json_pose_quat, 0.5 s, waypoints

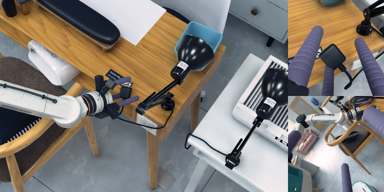R 444 -269 1076, 38 92 -7, 92 -38 2, 116. L 789 139 828, 86 -31 -41, -28 -95 13, 62. Camera 213 -255 2139, 40 23 -89, 58 -81 5
{"right": {"position": [0.444, -0.269, 1.076], "rotation": [0.373, -0.604, -0.412, -0.571], "gripper": 0.116}, "left": {"position": [0.789, 0.139, 0.828], "rotation": [0.132, 0.835, -0.082, 0.528], "gripper": 0.062}}

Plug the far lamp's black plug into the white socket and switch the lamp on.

{"right": {"rotation": [0.372, -0.604, -0.413, -0.571]}, "left": {"position": [0.726, 0.109, 0.809], "rotation": [0.096, 0.711, -0.197, 0.669], "gripper": 0.053}}
